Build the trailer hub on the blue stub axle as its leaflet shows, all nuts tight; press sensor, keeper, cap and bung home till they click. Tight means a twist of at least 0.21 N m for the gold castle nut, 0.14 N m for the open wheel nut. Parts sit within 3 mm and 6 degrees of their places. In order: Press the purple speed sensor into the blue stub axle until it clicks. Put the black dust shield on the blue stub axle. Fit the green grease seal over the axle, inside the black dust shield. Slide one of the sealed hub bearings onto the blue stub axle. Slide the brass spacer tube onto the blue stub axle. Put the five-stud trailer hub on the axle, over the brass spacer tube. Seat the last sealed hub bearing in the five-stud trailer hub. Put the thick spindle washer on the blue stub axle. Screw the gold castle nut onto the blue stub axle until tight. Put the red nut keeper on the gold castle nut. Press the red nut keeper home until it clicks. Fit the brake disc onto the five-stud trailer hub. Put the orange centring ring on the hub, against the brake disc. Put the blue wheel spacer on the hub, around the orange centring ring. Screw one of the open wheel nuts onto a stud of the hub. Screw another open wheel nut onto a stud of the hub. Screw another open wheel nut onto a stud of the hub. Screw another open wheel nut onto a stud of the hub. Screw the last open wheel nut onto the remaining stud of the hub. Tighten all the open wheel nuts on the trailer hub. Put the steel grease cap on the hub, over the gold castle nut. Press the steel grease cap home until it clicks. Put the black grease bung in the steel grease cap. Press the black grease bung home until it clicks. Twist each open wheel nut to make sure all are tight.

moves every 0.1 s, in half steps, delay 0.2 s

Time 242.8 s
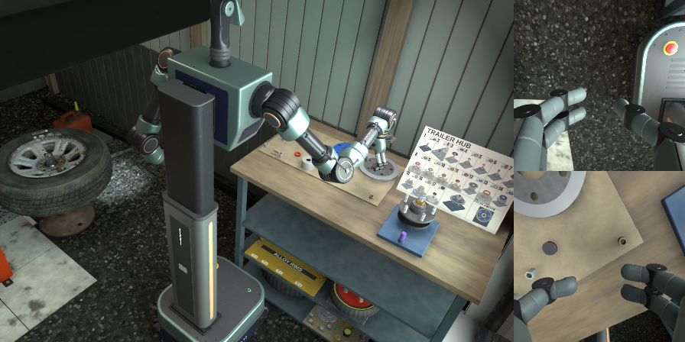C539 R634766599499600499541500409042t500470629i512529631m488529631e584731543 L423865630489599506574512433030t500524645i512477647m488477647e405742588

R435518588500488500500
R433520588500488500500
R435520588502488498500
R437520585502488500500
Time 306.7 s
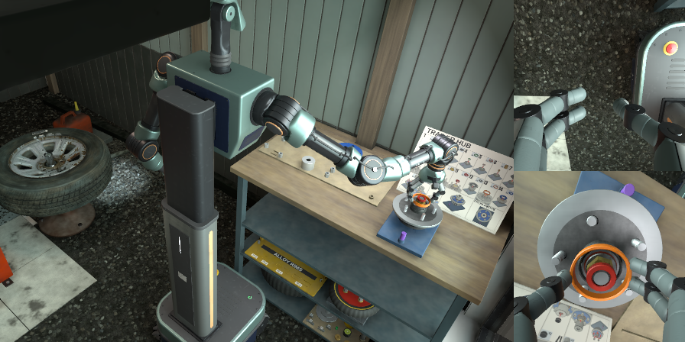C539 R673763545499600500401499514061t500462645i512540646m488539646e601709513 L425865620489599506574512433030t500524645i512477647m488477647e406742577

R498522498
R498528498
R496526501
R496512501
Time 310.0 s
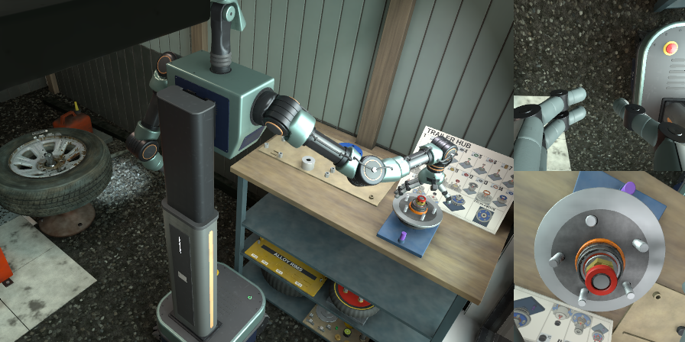C539 R673762545499600500401499515126t500406633i512592635m488592635e601710513 L425865620489599506574512433030t500524645i512477647m488477647e406742577

R458474450500474498500t500502501i500497502m500497502
R466492464500480500500t500507504i500493504m500493504
R482498483t500510505i500490505m500490505
Rt500513506i500488505m500489505
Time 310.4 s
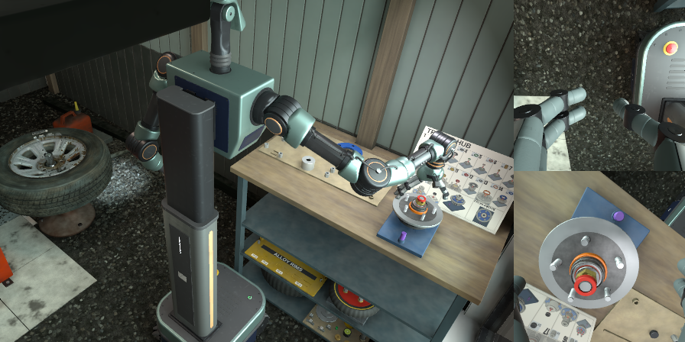C539 R666754536501600499400501499126t500412637i512587638m488587638e599702496 L424865620490599506574512433030t500524645i512477647m488477647e406742577

R498498502t500495498i500502499m500503499
Rt500498499i500501500m500501500
Rt500492497i500508497m500507497 B498503496
B492513485
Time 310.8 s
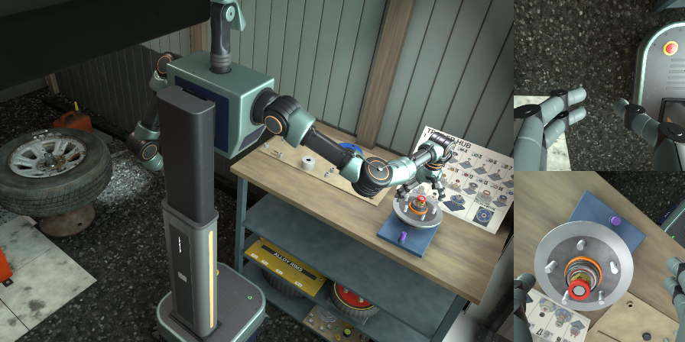C539 R665754535500600500400500497126t500418640i512580641m488581641e599699492 L425865620489599506574512433030t500524645i512477647m488477647e406742577

B484527470
Ri500501499 B477539457
B472546449
B470550445
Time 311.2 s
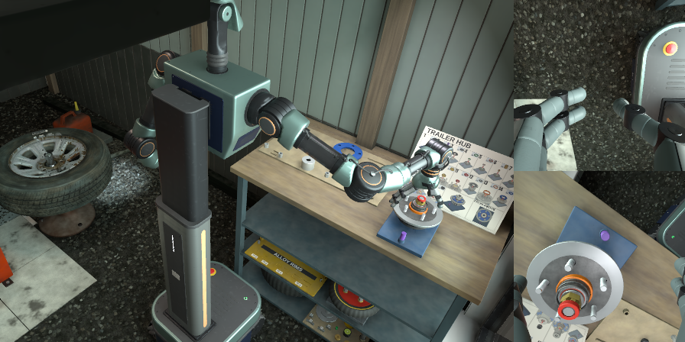C539 R657756525499600500400499503126t500413638i512586640m488586639e590698487 L421864624489599507569513429030t500524645i512477647m488477647e402742581

B473546449
B478538457
B485526469
B492513484
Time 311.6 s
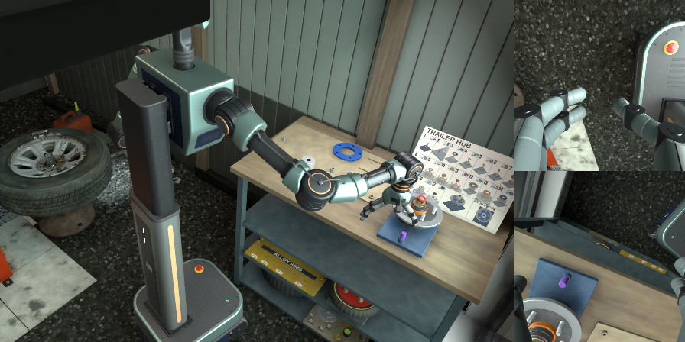C539 R625753501501600500402501518126t500413638i512586639m488586639e556698473 L408865634492599508558512419030t500524645i512477647m488477647e384742595

B498507500
B500512512
B500524520
B498537528
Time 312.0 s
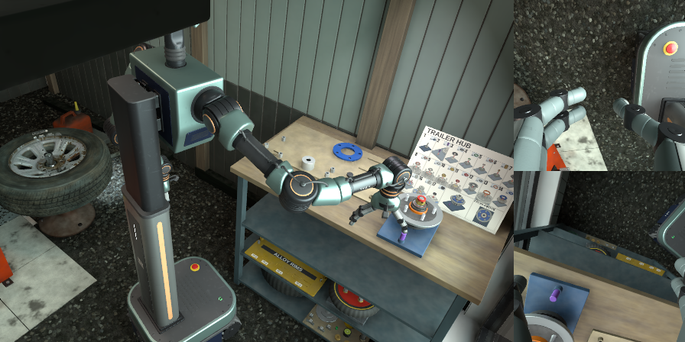C539 R619754497500600500402500521126t500413638i512586639m488586639e543699470 L406865638491599509555512417030t500524645i512477647m488477647e378742601

B496548536
B495558544
B495563548
B495565550
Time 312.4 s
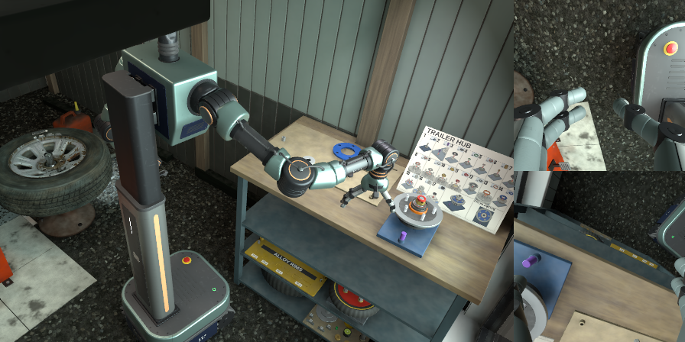C539 R613754526500600500401500512126t500413638i512586639m488586639e541698489 L388865647490599508562512423030t500524645i512477647m488477647e366742607

B494567553
B494567553
B494565551
B495562548
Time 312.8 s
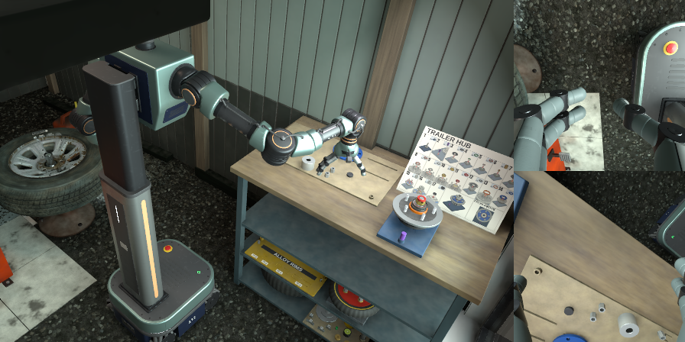C539 R596755573500600500400500497126t500413638i512586639m488586639e530699525 L355865659489599506573512433030t500524645i512477647m488477647e340742616

B496556544
B497546537
B497536529
B498527521
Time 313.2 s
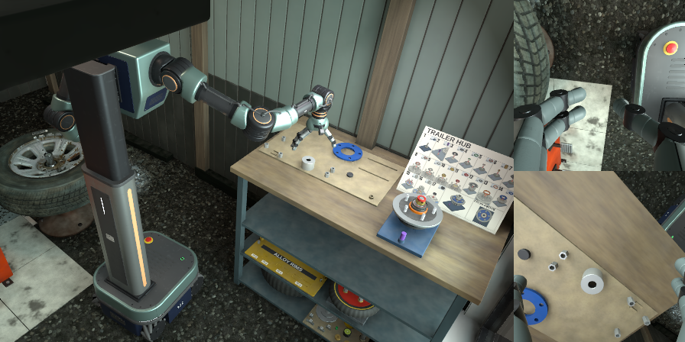C539 R573753612501600500401500484126t500413638i512586639m488586639e515699557 L324865665489599504582511443030t500524645i512477647m488477647e314742620

B499515512
B502505504
B509498498
B519494494
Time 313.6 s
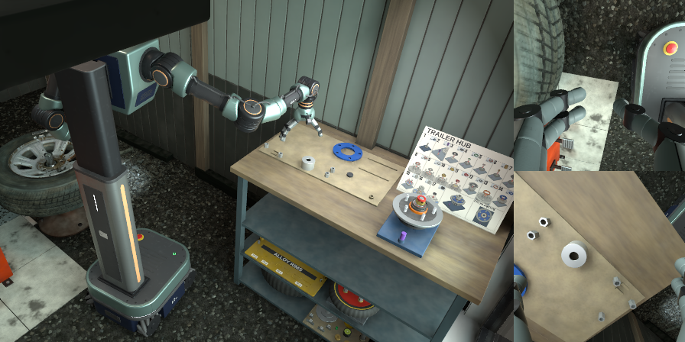C539 R563754627501600500402500479126t500413638i512586639m488586639e507699571 L312865666489599504585512448030t500524645i512477647m488477647e302742621

B530491491
B540489488
B548487486
B554485484
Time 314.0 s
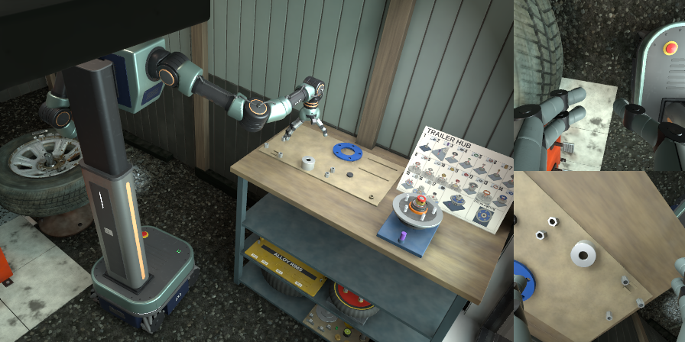C539 R571754628500600500402501480126t500413638i512586639m488586639e511699574 L320865673489599505584512446030t500524645i512477647m488477647e307742627

B561483482
B564482481
B566481480
B568481479
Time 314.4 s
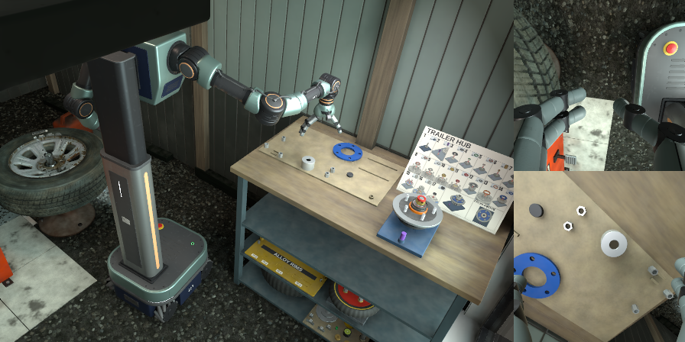C539 R589754638500600500401500485126t500413638i512586639m488586639e526699585 L340865694489599505581512442030t500524645i512477647m488477647e324742647

B566481480
B562482482
B558483483
B551486485
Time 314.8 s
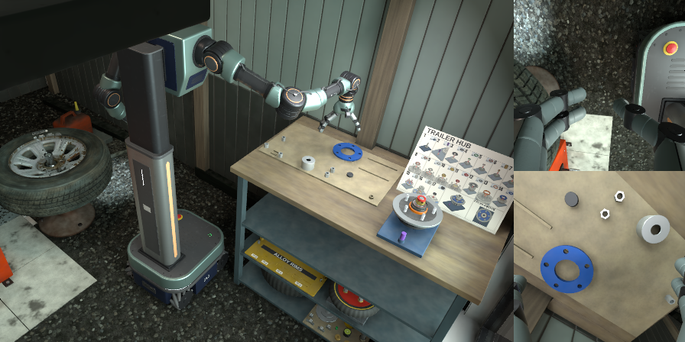C539 R611754647500600500400500491126t500413638i512586639m488586639e544699598 L366865717489599505577512438030t500524645i512477647m488477647e347742671

B544488486
B534490489
B525493492
B515496496
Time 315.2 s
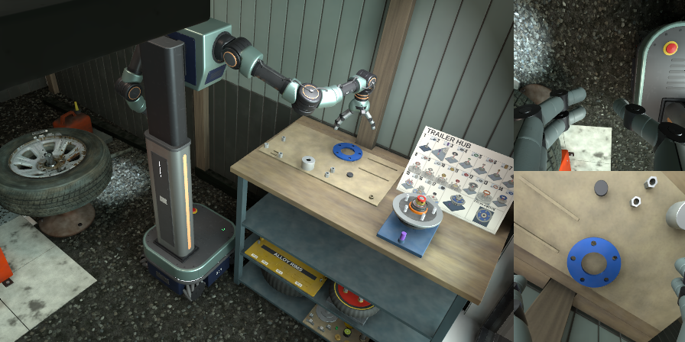C539 R627755652500600500400500495126t500413638i512586639m488586639e559698606 L385865733489599506574512434030t500524645i512477647m488477647e366742689

hold
hold
hold
hold
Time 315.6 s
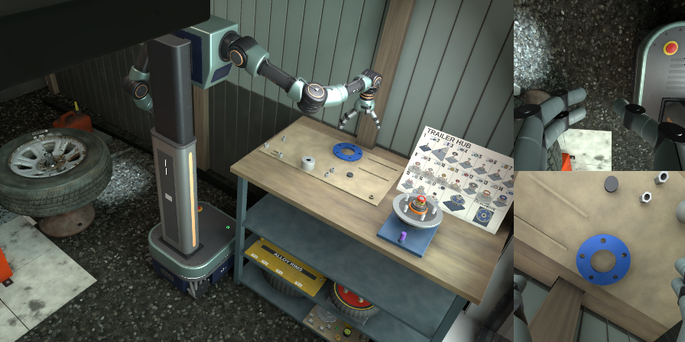C539 R632754653500600500400500496126t500413638i512586639m488586639e565698609 L390865737489599506574512434030t500524645i512477647m488477647e372742695

hold
hold
hold
hold
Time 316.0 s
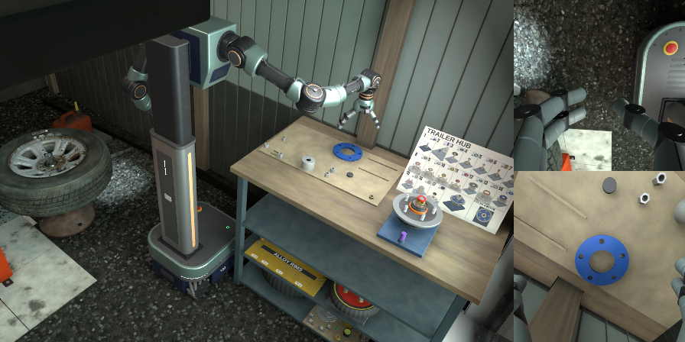C539 R631754653500600500400500497126t500413638i512586639m488586639e564699609 L390865737489599506574512434030t500524645i512477647m488477647e372742694

hold
R494524510500512500500
R494556522500524500500
R493582532500534500500
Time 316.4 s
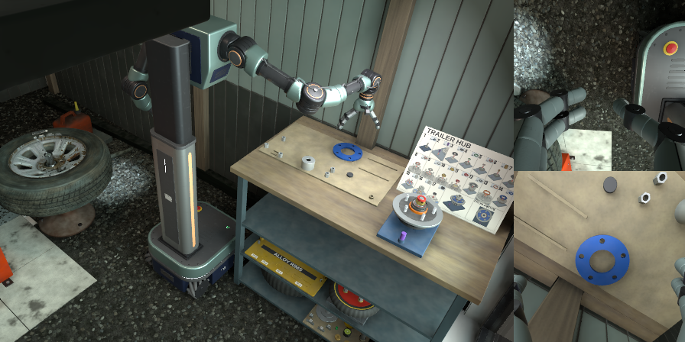C539 R631755653500600500400500497126t500413638i512586639m488586639e565699609 L390865737489599506574512434030t500524645i512477647m488477647e372742694

R494594536500540500500
R492600537500542498500
R492594537500540498500
R490580531500534498500
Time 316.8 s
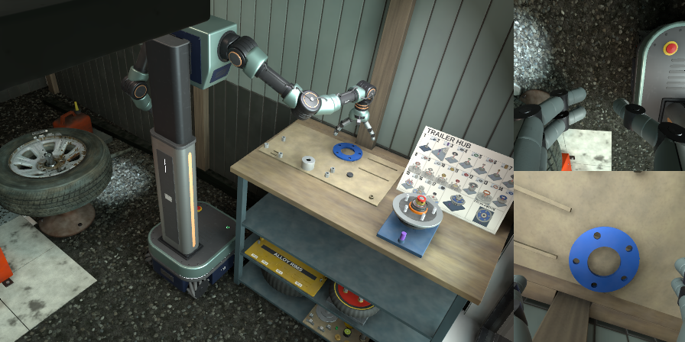C539 R630773660499600500403499523126t500413638i512586639m488586639e562711618 L390865737489599506574512434030t500524645i512477647m488477647e372742694

R493562524500526500500
R496530511500514498500
R497508503
hold
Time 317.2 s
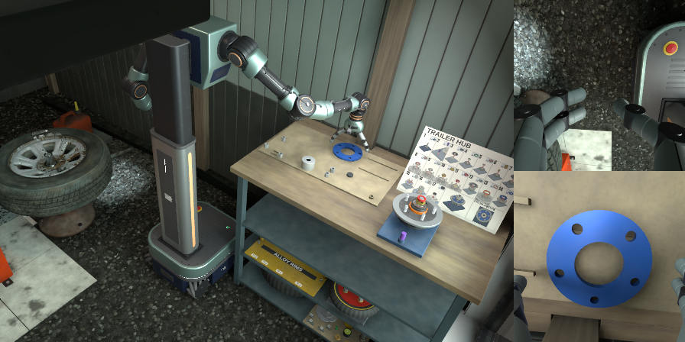C539 R629789666500600500410500544126t500413638i512586639m488586639e559720629 L390865737489599506574512434030t500524645i512477647m488477647e372742694

R498496498500500500500
hold
hold
R500514500
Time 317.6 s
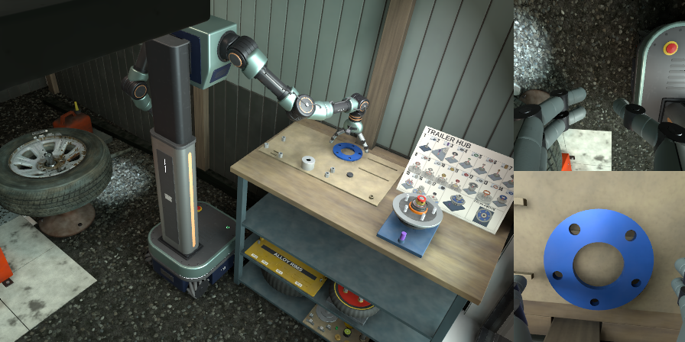C539 R629789666500600500411500545126t500413638i512586639m488586639e559721629 L390865737489599506574512434030t500524645i512477647m488477647e372742694

R500532500
R500538500
R500532500
R500516500
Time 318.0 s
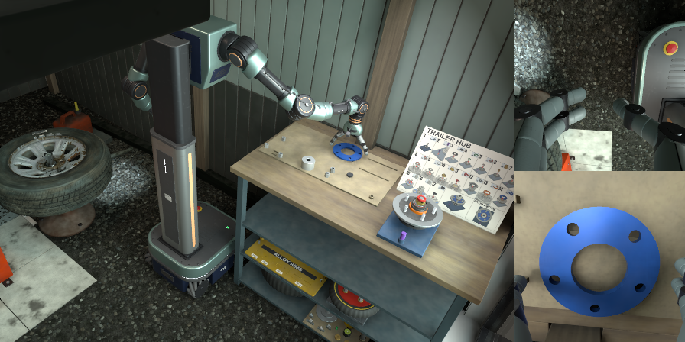C539 R629794666500600500411500545126t500413638i512586639m488586639e559722631 L390865737489599506574512434030t500524645i512477647m488477647e372742694

hold
hold
hold
hold
Rt500507504i500498502m500496503
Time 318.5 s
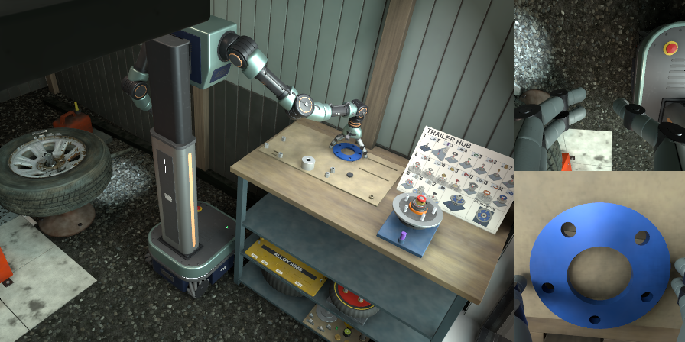C539 R630797666500600500411500545126t500413638i512586639m488586639e558723634 L390865737489599506574512434030t500524645i512477647m488477647e372742694

Rt500514507i500490507m500488507
Rt500513506i500489507m500488507
Rt500509504i500487506m500488505
Rt500497499i500498501m500498501
R498498498t500504501i500494502m500494502
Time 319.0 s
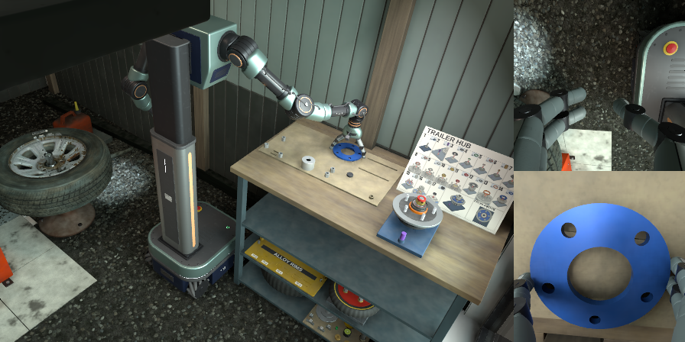C539 R630797666500600500411500545126t500422643i512580644m488579644e558723634 L390865737489599506574512434030t500524645i512477647m488477647e372742694

Rt500512504i500491503m500491503
Rt500516506i500490504m500489504
Rt500517507i500488505m500488505
hold
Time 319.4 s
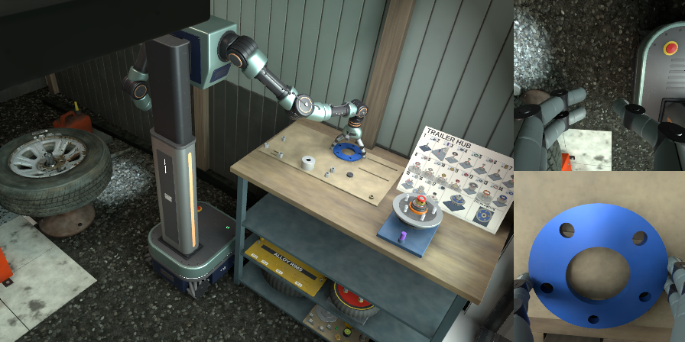C539 R630797666500600500411500545126t500421643i512577644m488577644e558722634 L390865737489599506574512434030t500524645i512477647m488477647e372742694

Rt500516506m500487505
hold
hold
R503472493
R509442486
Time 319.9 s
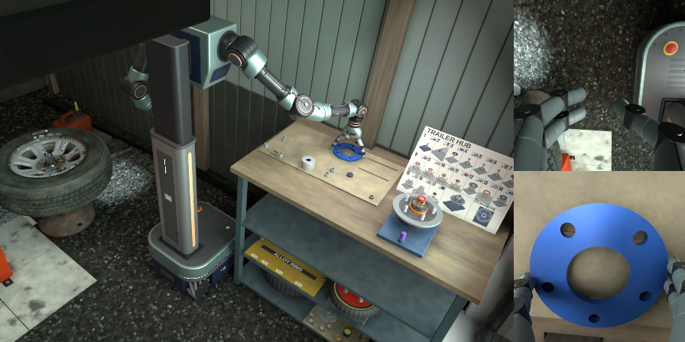C539 R629797666500600500411500545126t500422644i512578645m488577645e558723634 L390865737489599506574512434030t500524645i512477647m488477647e372742694

R517414476
R519400467500502500500
R521398465
R523398464
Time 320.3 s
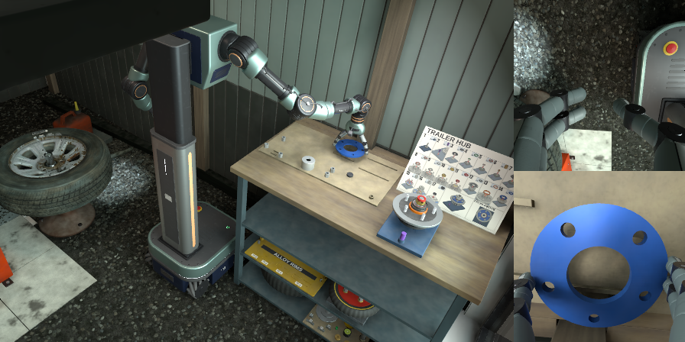C539 R632788663500600500411500545126t500422644i512577645m488577645e560719629 L390865737489599506574512434030t500524645i512477647m488477647e372742694

R525398464502502500500
R523402464t500517505i500489503m500488504
R518418470500502500500
R511436477
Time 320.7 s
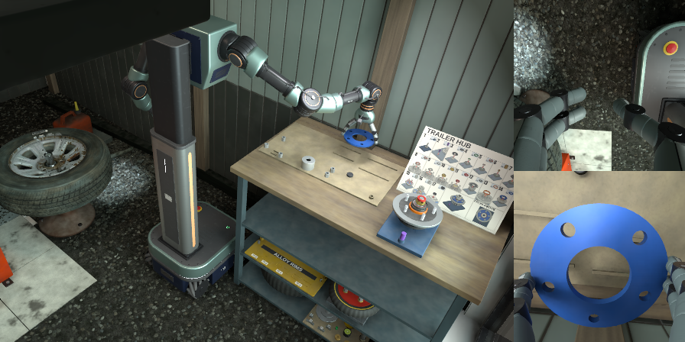C539 R637767655500600500411500546126t500422644i512577645m488577645e565709622 L390865737489599506574512434030t500524645i512477647m488477647e372742694

R504462489
R499484496
hold
hold
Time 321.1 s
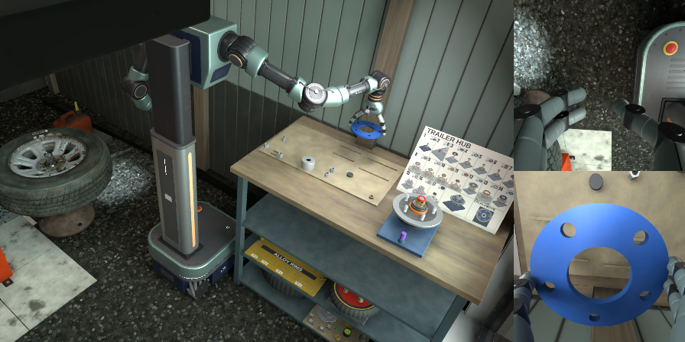C539 R640754650500600500412500547126t500422644i512578644m488578645e567703619 L390865737489599506574512434030t500524645i512477647m488477647e372742694

B497501499
B490504498
B478507495
B467511493
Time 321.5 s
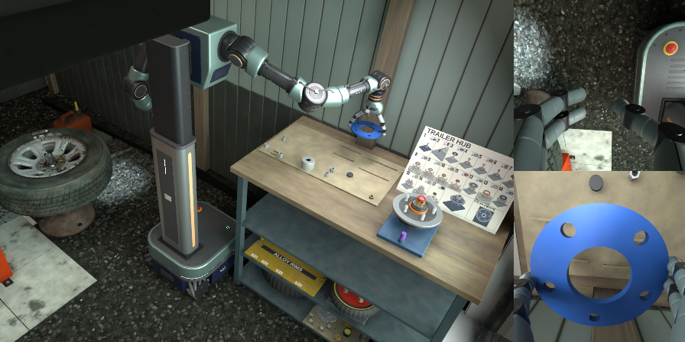C539 R640755650500600500412500547126t500422644i512578644m488578644e567703619 L390865737489599506574512433030t500524645i512477647m488477647e372742694

B456515490
B448519488
B442521487
B438522486
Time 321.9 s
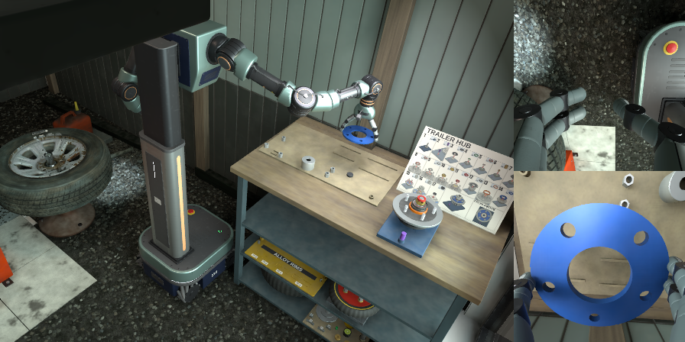C539 R626754637500600500413500549126t500422644i512578644m488578644e555702608 L378865729489599506572512432030t500524645i512477647m488477647e361742688

B436522486
B439522486
B441521486
B445520487
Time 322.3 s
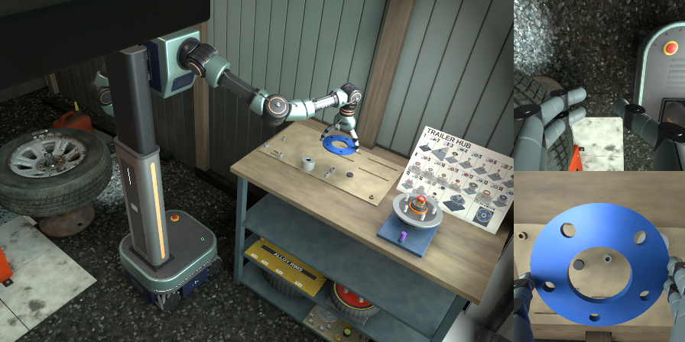C539 R601754614500600500415500553126t500422644i512578644m488578644e530703590 L357865716490599507569512429030t500524645i512477647m488477647e339742677

B453517489
B461514491
B472510493
B483505496
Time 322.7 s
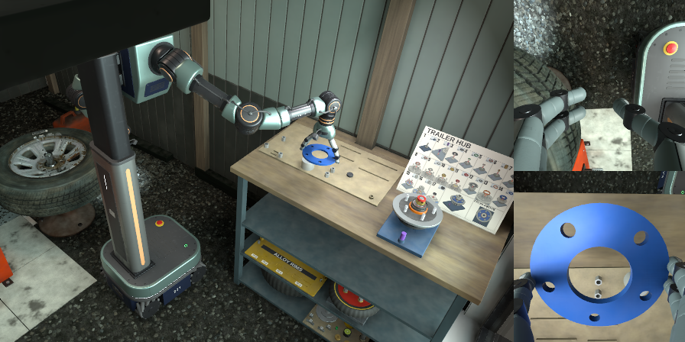C539 R579754595500600500417500556126t500422644i512578644m488578644e506703573 L339865707490599507567512426030t500524645i512477647m488477647e319742667

hold
B500494501
B503486502
B503476503
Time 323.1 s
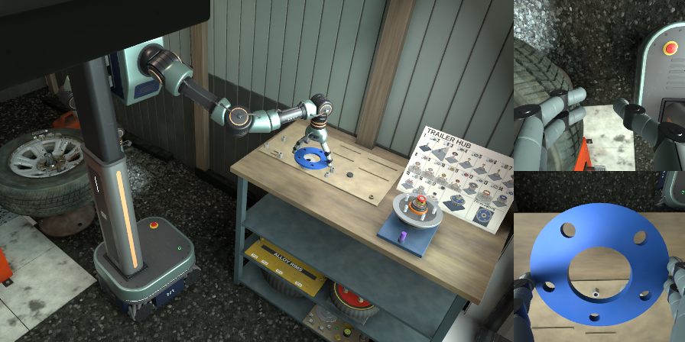C539 R573754590500600500417500556126t500422644i512578644m488578644e497703567 L334865704491599508566512426030t500524645i512477647m488477647e312742664

B503468504
B503459505
B504452506
B505446507
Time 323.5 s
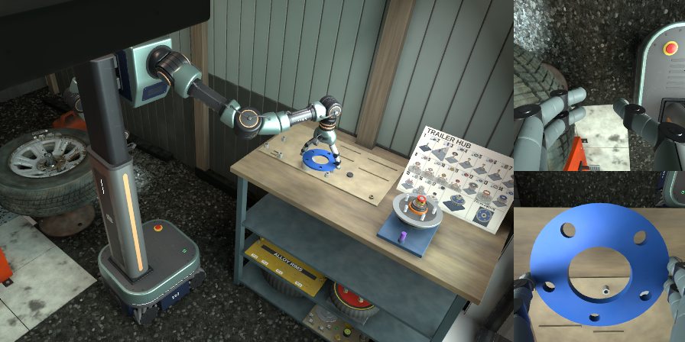C539 R582754586500600500417500556126t500422644i512578644m488578644e505703563 L343865697490599507567512426030t500524645i512477647m488477647e319742658

B506440508
B507435509
B507431509
B507430509
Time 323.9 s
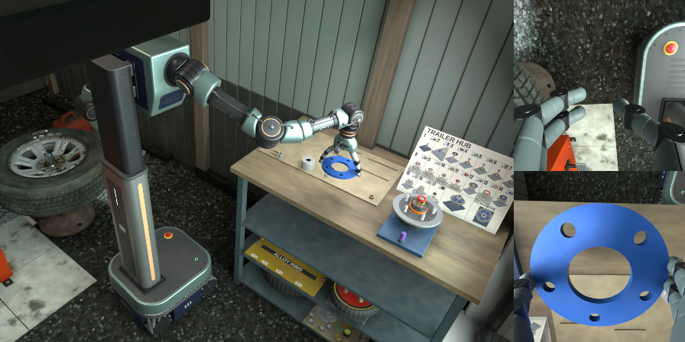C539 R602754576500600500416500554126t500422644i512578644m488578644e524703552 L360865682490599507568512428030t500524645i512477647m488477647e336742643

B507428509
B507428509
B507428509
B507432508
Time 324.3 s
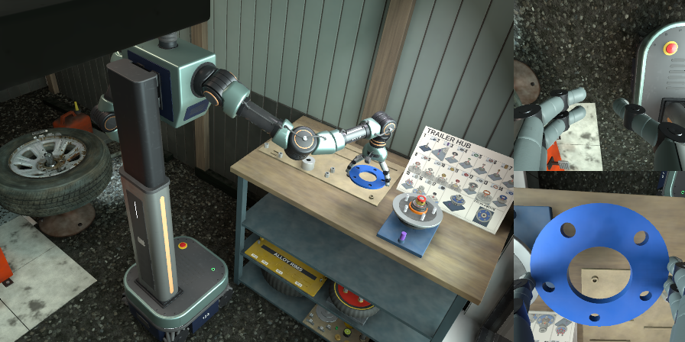C539 R627754563500600500414500552126t500422644i512578644m488578644e549703538 L382865663490599507570512430030t500524645i512477647m488477647e359742624

B507436508
B506441508
B505446507
B505452506
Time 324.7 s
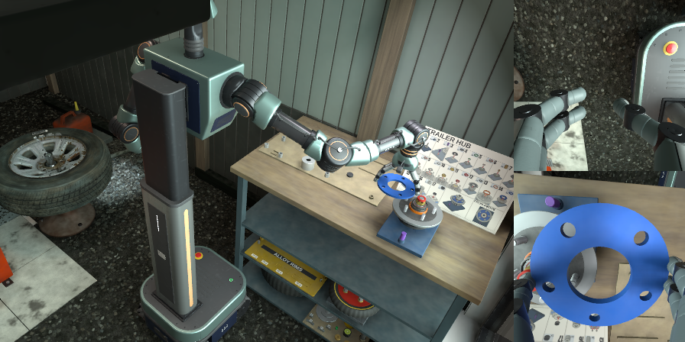C539 R652755552500600500413500550126t500422644i512578644m488578644e575703525 L404865646489599507572512431030t500524645i512477647m488477647e382742606

Rt500517506 B504459505
B503467504
B502476503
B502485502
